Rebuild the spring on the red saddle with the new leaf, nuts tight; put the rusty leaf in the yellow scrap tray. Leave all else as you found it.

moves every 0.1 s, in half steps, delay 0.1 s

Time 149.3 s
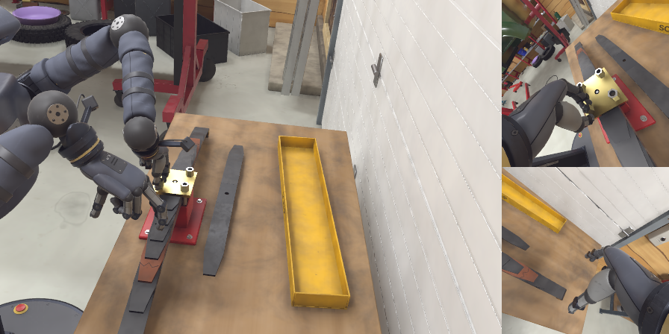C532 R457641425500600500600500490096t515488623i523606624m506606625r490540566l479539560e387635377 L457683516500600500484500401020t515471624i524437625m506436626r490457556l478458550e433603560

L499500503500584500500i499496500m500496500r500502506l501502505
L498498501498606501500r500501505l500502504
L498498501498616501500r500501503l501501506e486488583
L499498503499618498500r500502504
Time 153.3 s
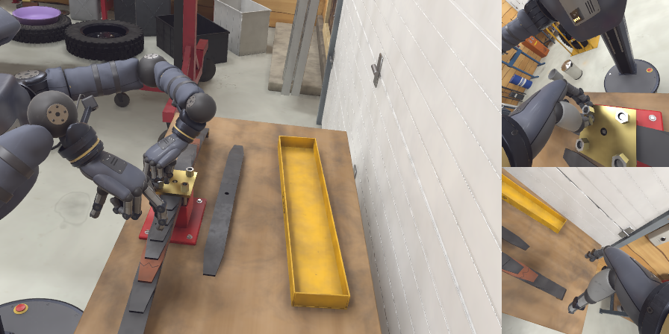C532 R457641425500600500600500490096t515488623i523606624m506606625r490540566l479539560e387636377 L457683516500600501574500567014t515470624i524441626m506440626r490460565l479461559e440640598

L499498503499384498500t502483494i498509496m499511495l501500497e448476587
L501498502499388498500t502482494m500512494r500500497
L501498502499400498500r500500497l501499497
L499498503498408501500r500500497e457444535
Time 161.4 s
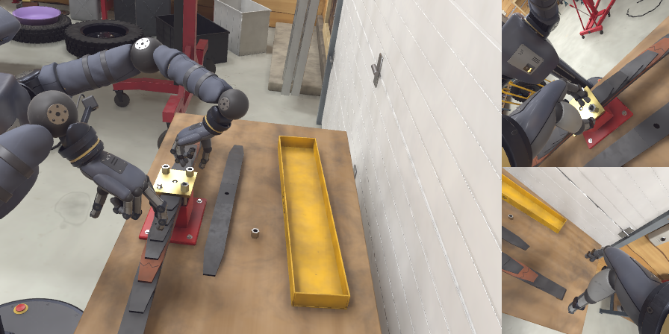C532 R457641425500600500600500490096t515488623i523606624m506606625r490540566l479539560e387635377 L475678532501600500594500465032t515477624i523430625m506429625r490460566l479461559e442620572

L497534504e504512500
L500530500500502500500e504512500
L499518498
hold
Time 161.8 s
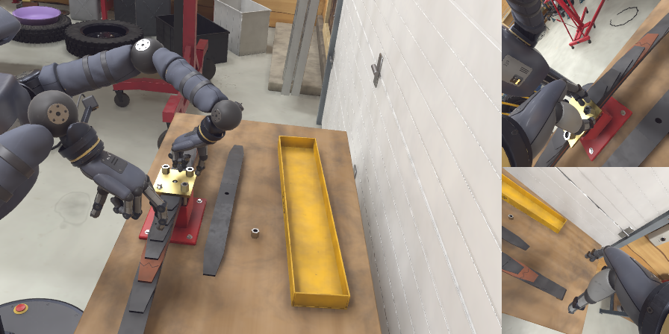C532 R458641425500600500600500490096t515488623i523606624m506606625r490540566l479539560e387635377 L475684533500600500591500458032t515477624i523430625m506429625r490460566l479461559e442622572

hold
hold
Lt500498500i500501500m500501500
Lt500495500i500504500m500504500
L500500500t500495500
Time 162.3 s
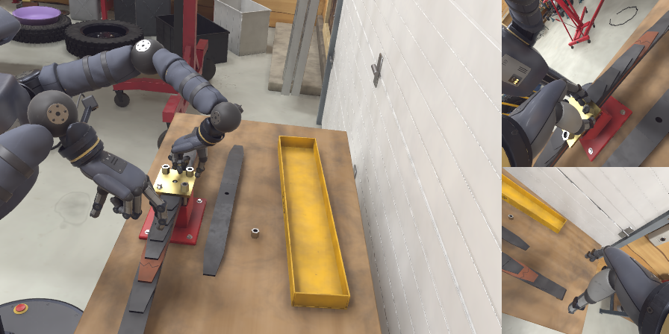C532 R457641425500600500600500490096t515488623i523606624m506606625r490540566l479539560e387635377 L475684533500600500591500458031t515476624i523430625m506430625r490460566l479461559e442622572

Lt500495500i500504500m500504500
Lt500495500i500504500m500504500
Lt500496500i500504500m500504500
Lt500496500i500504500m500504500
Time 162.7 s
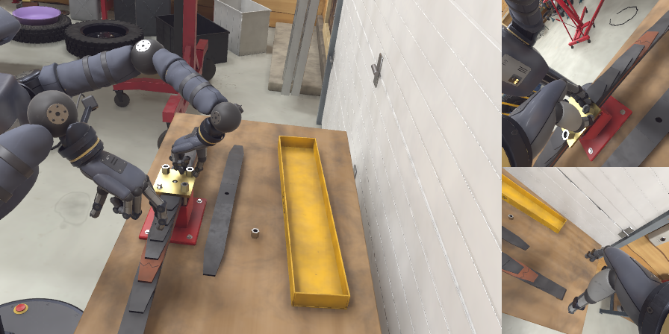C532 R457641425500600500600500490096t515488623i523606624m506606625r490540566l479539560e387635377 L475684533500600500591500458019t515469625i523436625m506435625r490460566l479461559e442623572

Lt500500499i500504500m500504500
Li500502500m500504500
Lt500501500i500499500m500504500
Lm500505500
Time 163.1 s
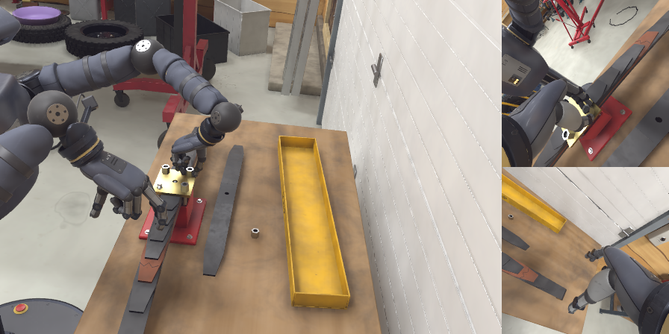C532 R457641425500600500600500490096t515488623i523606624m506606625r490540566l479539560e387635377 L475684533500600500591500458016t515470624i524437625m506440625r490460566l479461559e442623572

Lt500499500i500502500m500501500
Lt501491498i499506499m500503498r500500499l500500499
Lt501487496i499508498m500505497r500500497l500500497
Lt501486496m500506497l501500497
L501500502500492500500t502485495i499509497m500507497r500500497
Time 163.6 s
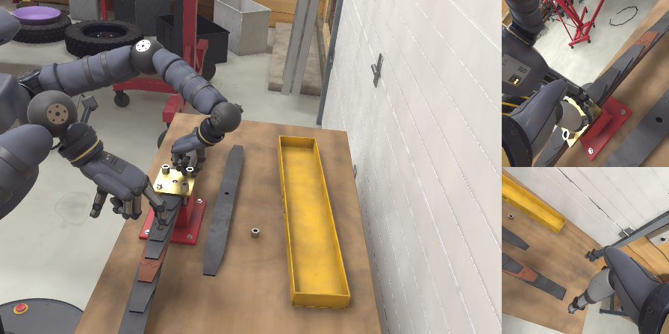C532 R457641425500600500600500490096t515488623i523606624m506606625r490540566l479539560e387635377 L475684533500600500591500458012t515467624i524439626m506442625r490460563l479461557e442623572

L501500502500480500500t502483494i498510496r500500497l501499497
L502500504500462500500m500508496
L502500504500446500500t503482493i498510496r500500497l500500498e498502523
L502500504500436500500r500500497l500500498
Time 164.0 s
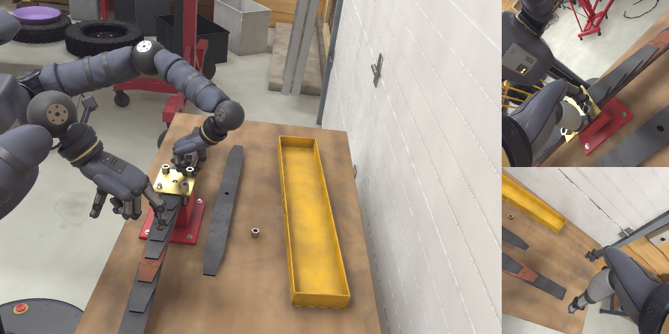C532 R457641425500600500600500490096t515488623i523606624m506606625r490540566l479539560e387635377 L475684533500600500598500482011t513467624i523440625m507442625r491460560l479460554e443624575

L502500504500432500500t505479492i498511496m499510495l500500498
L502500504500432500500t505476490i498513495m499512494r499499498l500499498e491514554
L500500504499432498500e491522565
L499500503499432498500l500499499
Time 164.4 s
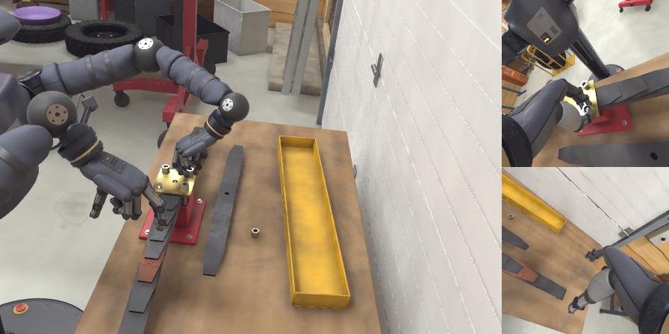C532 R457641425500600500600500490096t515488623i523606624m506606625r490540566l479539560e387635377 L475684533500600501595500530010t513466623i524440625m506442624r490459557l479460552e441626586

L499500503500432500500r500499499l500499499e482524570
L499500503500432500500e480530571
L499500503498432501500
L497500504500432500500t506476490r500498499
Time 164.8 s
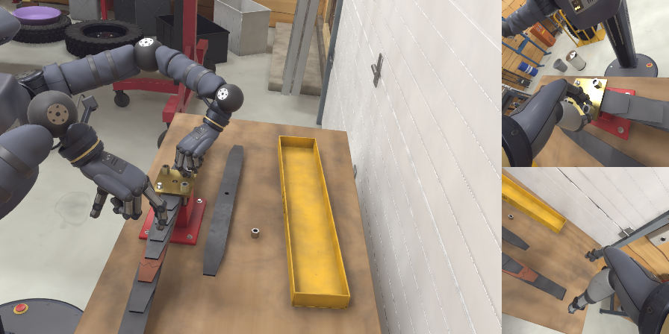C532 R458641425500600500600500490096t515488623i523606624m506606625r490540566l479539560e387635377 L475685533500600500569500572010t513466623i524440625m507442624r490459557l478459551e437631599

L497498504500432500500
L497500504500444500500
L496500502499460498500
L496500502500478500500t507476490
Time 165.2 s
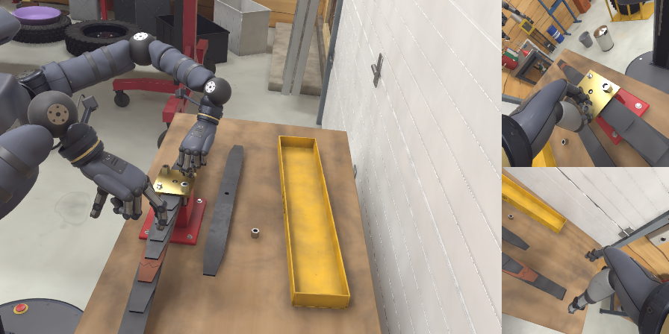C532 R458641425500600500600500490096t515488623i523606624m506606625r490540566l479539560e387635377 L475684533500600500536500593010t513466623i524440625m507442624r490457556l478459551e431630609

L496500502500492500500
hold
hold
L496500502500484500500e489488510
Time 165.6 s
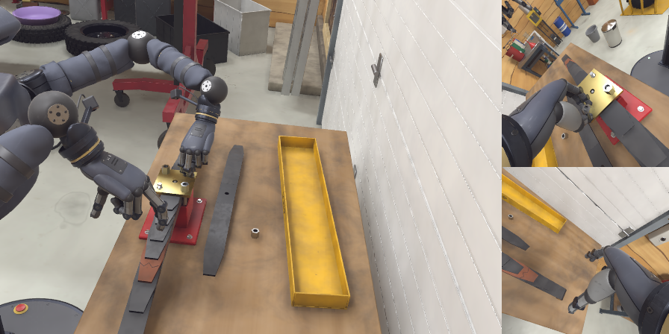C532 R458641425500600500600500490096t515488623i523606624m506606625r490540566l479539560e387635377 L475684533500600500532500595010t514466623i524440625m507442624r490457556l478459551e431630610

L496500502500464500500t507479492m499510495
L496500502502442499500t507480493i497512496
L496500502500428500500t506481493i497511496m499509496e460466532
L496500502500420500500t506482493m499508496
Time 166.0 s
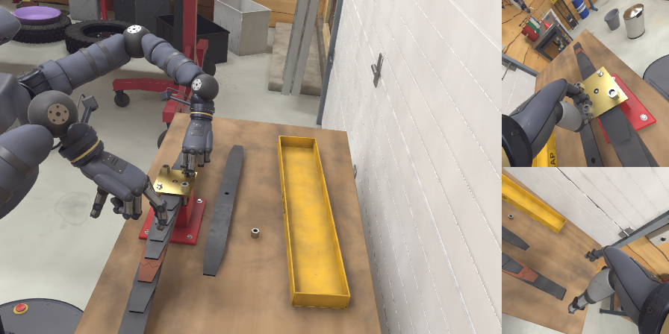C532 R458641425500600500600500490096t515488623i523606624m506606625r490540566l479539560e387635377 L475684533500600500495500600010t515466623i524439625m506443624r490457556l478459551e424625615

L496500500500416500500t505482494m500507497
L496500500500418500500t504483494m500506497e461422490
L496500497500430500500m500505498
L496500497500440500500t504483494
